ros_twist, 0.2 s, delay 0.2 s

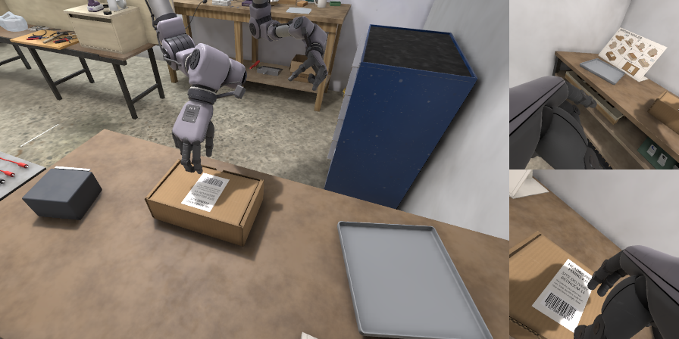R 590 -326 142, 1 -2 -100, 59 -81 2, 49, tips 15 15 125, 23 79 126, 5 79 125, -11 40 66, -27 38 59. L 430 155 153, 10 -81 -57, -99 -13 0, 71, tips 15 12 123, 26 -103 125, 5 -44 74, -11 -40 66, -27 -38 60. Base. Camera 1051 -495 561, -59 42 -69, 57 82 1

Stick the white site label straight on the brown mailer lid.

right_twist: {linear: {x: -0.069, y: 0.000, z: 0.048}, angular: {x: 0.00, y: 0.00, z: 0.00}}
right_gripper: {position: 0.058}
right_thumb: {thumb_x: 0.000, thumb_y: -0.012, thumb_z: 0.000}
right_index: {index_x: 0.001, index_y: 0.018, index_z: 0.001}
right_middle: {middle_x: 0.000, middle_y: 0.016, middle_z: 0.001}
right_ring: {ring_x: 0.000, ring_y: 0.000, ring_z: 0.000}
right_little: {little_x: 0.000, little_y: 0.000, little_z: 0.000}
left_twist: {linear: {x: 0.000, y: 0.000, z: 0.000}, angular: {x: 0.00, y: 0.00, z: 0.00}}
left_gripper: {position: 0.071}
left_thumb: {thumb_x: 0.000, thumb_y: 0.000, thumb_z: 0.000}
left_index: {index_x: 0.000, index_y: 0.000, index_z: 0.000}
left_middle: {middle_x: 0.000, middle_y: 0.000, middle_z: 0.000}
left_ring: {ring_x: 0.000, ring_y: 0.000, ring_z: 0.000}
left_little: {little_x: 0.000, little_y: 0.000, little_z: 0.000}
cmd_vel: {linear: {x: 0.000, y: 0.000}, angular: {z: 0.00}}
